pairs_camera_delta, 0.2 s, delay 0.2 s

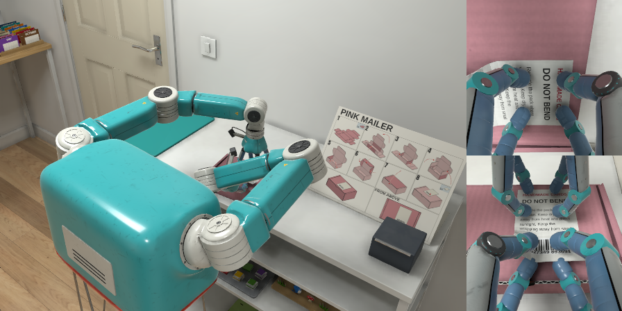R 26 71 1450, 46 -1 89, 41 89 -21, 24, tips 0 -17 123, 16 0 123, 0 21 125, -18 0 124. L 69 38 1518, 0 83 56, -24 -55 80, 39, tips 0 24 123, 26 0 124, 0 -28 124, -25 0 123. Base. Camera 968, 1 -83 -56

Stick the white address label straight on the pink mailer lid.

R: position x=-20 y=+16 z=-31 rotation rx=-0.5 ry=+0.0 rz=+0.1 grip=-2 thumb thumb_x=+0 thumb_y=+0 thumb_z=+0 index index_x=-1 index_y=+0 index_z=+0 middle middle_x=+0 middle_y=-3 middle_z=-2 ring ring_x=+3 ring_y=+0 ring_z=-2 | L: position x=-1 y=+9 z=+8 rotation rx=-0.5 ry=-0.1 rz=+0.3 grip=+7 thumb thumb_x=+0 thumb_y=+5 thumb_z=+2 index index_x=+3 index_y=+0 index_z=+1 middle middle_x=+0 middle_y=-1 middle_z=+0 ring ring_x=-4 ring_y=+0 ring_z=+2 | base forward=+0 left=+0 turn_left=+0.0
